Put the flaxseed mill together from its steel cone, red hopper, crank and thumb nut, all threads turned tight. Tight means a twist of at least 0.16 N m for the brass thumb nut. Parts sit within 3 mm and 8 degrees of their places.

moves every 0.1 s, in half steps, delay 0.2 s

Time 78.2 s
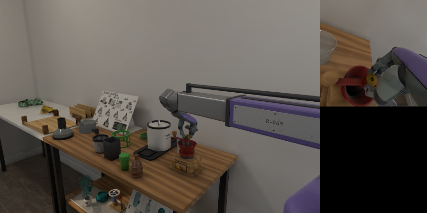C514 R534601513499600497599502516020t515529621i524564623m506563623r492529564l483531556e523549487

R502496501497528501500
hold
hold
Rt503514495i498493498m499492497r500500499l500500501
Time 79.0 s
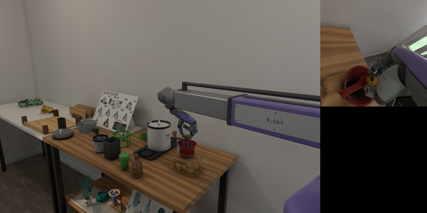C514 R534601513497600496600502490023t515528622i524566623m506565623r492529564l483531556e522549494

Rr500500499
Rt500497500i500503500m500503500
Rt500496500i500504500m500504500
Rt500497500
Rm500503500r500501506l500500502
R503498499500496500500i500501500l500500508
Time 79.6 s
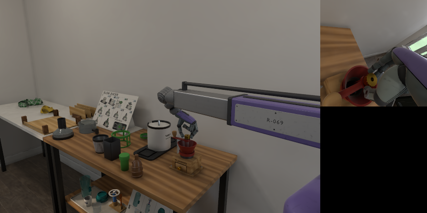C514 R534600514497600496600502491031t515524622i524570623m506569623r492529564l483531556e522549494

R503500499501476498500
R501500498501452498500i500501500m500501500r499501504l499502510
R501498498501424498500
R501496498503406499500r499501503l500501505
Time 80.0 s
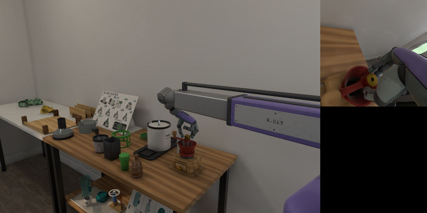C514 R534601514499600496600501507032t515524622i524571623m506571623r492530571l483531564e522549490

R501496498504398497500r500501503l500501504
R501498498504396497500
R501498498504394497500r500500502
R502498496504394497500
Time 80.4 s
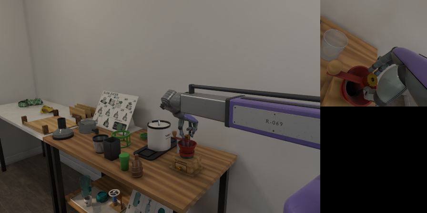C514 R533601514504600497572500570033t515523622i524571623m506572623r491532576l481532569e530549474

R504496497504396500500r500500501l501500501
R503496499504394500500
R503496499503394499500
R502498496503394499500
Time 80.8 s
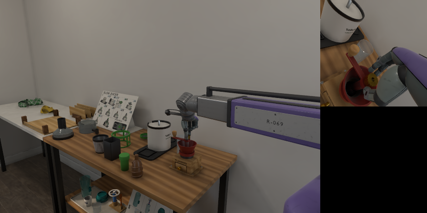C514 R533601514506600502505498600033t515523622i524571623m506572623r491532578l482532570e547550464

R504498497502396501500
R504496500502394501500
R504496502502396501500
R502496501502396501500
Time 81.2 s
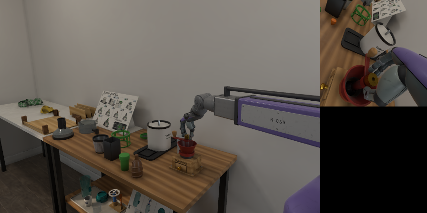C514 R533601513505600507435498576033t515523622i524571623m506572623r491532578l482532570e563550469

R502496501502394501500
R502496501500392500500
R502496501500394500500
R502496501498394499500
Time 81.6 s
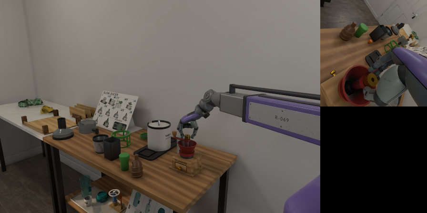C514 R533601513500599511401499512033t515523622i524571623m506572623r491532578l482532570e571549485

R504498500499394497500
R504498502499394497500
R502498501499394497500
R502496501500396496500
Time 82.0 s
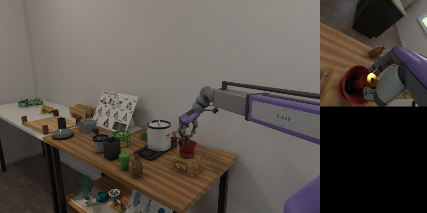C514 R534601513494599510419501441033t515523622i524571623m506572623r491532578l482532570e566549504

R502496501500410496500
R502496501499430497500
R503498499498458499500
R501498498
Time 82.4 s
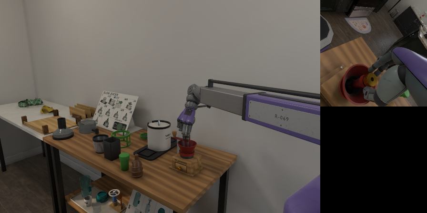C514 R534601514491599506470503405033t515523622i524571623m506572623r491532578l482532570e553549515

hold
hold
Rt500501501i500497500m500498500
Rt500504501i500494500m500495500
Rt500505500i500494500m500495500
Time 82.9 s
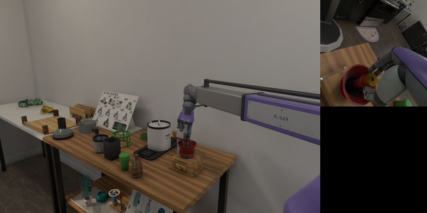C514 R534601513491599505477502403033t515523622i524571623m506572623r491532578l482532570e551549516

Rt500506500i499493500m500495500
Rt500506500i499497500m500495500
Rt500500499i499499500m500495500
Rt501503499i500496500m500499500
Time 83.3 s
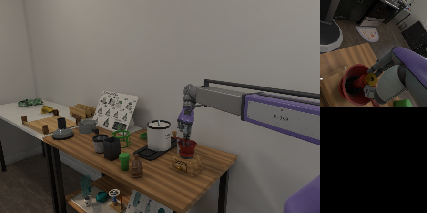C514 R534601513491600504477502403023t515527623i524566623m506566623r491532578l482532570e551549516

Rt501511497i499492499m500496498r500499498l501500499
Rt502520494i499489498m500492496r500499496l501499497
Rt503524491i498487497m500489495l502499496
R503498499500504500500r500499496l502499496
R503496499500524500500m499490496r500499496l502500496
R501496498500548500500t503522492r500499496l501499496
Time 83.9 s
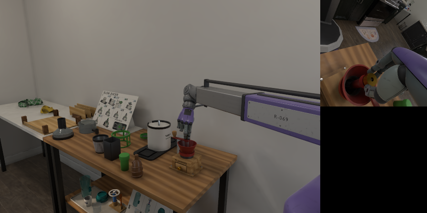C514 R533601513491600504477502403020t514529622i524564623m507564623r492531575l483531567e551549516

R501498498499576502500r500499496l501499496
R502498496498594504500r500499496l501500496
R502496496500604504500m500491496r500499496
R501496498500604504500t505522492r500499496l500500498
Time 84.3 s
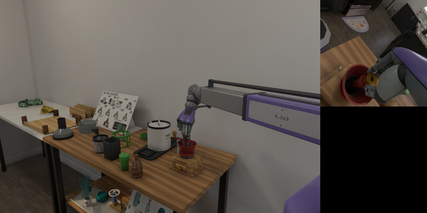C514 R533601514493600507440502420020t514529622i524564623m506563623r492529571l484530561e562549510

R501498498500606504500r500499496l500500498
R501498498500606504500
R499496497500604504500
R499496497500604504500r500500497l500501499
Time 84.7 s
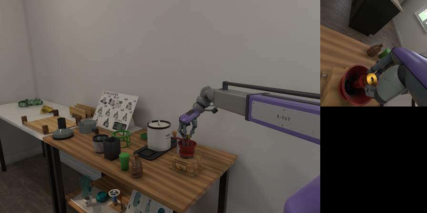C514 R533601514498600509402500482019t513529622i524564623m506563623r492528567l483530558e571549492

R499498497501604503500
R499498497501604503500
R499498497501606503500t507522492i497487497r500501498
R498498499501604503500
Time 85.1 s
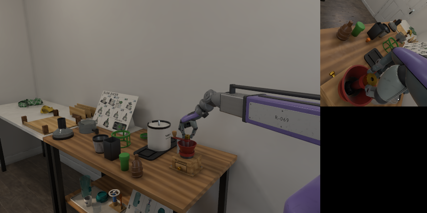C514 R534601514503600507415498553019t513529622i524564623m506564623r492528564l483531556e567550473

R498498499501604503500
R498498499502606501500
R500498500502606501500
R500496500502606501500
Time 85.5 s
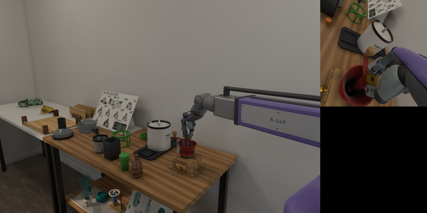C514 R534601514505600503474498597020t513529622i524564623m506564623r492529563l483531556e553550464

R500496500500606500500
R499498502499606502500
R499498502499604502500
R500496500497606501500
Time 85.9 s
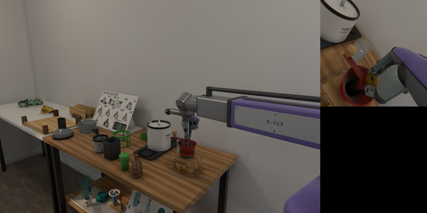C514 R534601513504600499547499588020t514529622i524564623m506563622r492529563l483531556e536550469

R500496500497606501500
R502498501497602501500
R502498501497588501500
R501496503496572500500
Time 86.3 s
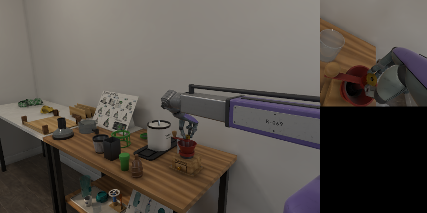C514 R534601513500600497595501532020t514529622i523564623m506563622r492529563l483531556e524549485

R499496502496542500500
R501496503498516499500
hold
hold
